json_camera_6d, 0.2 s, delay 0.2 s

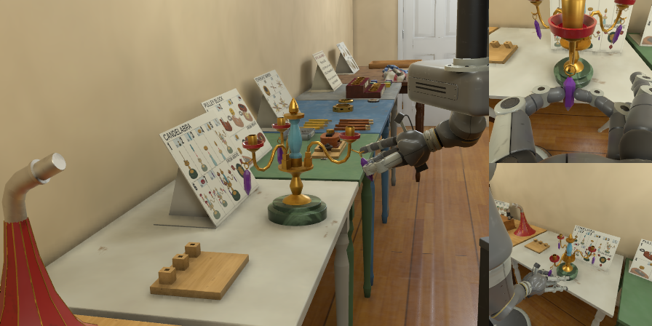R 328 13 1673, -86 38 33, 27 -22 94, 13, tips 0 -21 158, 30 108 169, 0 15 160, -30 113 167. Base. Camera 1374, -5 -97 -24
{"arm": {"position": [0.328, 0.013, 1.673], "rotation": [-0.431, -0.898, -0.086, 0.267, -0.217, 0.939], "gripper": 0.013, "thumb": [0.000, -0.021, 0.158], "index": [0.030, 0.108, 0.169], "middle": [0.000, 0.015, 0.160], "ring": [-0.030, 0.113, 0.167]}, "base": [0.000, 0.000, 0.000]}

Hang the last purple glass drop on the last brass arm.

{"arm": {"position": [0.330, 0.013, 1.672], "rotation": [-0.431, -0.898, -0.086, 0.267, -0.217, 0.939], "gripper": 0.020, "thumb": [0.000, -0.026, 0.158], "index": [0.030, 0.108, 0.169], "middle": [0.000, 0.019, 0.160], "ring": [-0.030, 0.114, 0.167]}, "base": [0.000, 0.000, 0.000]}
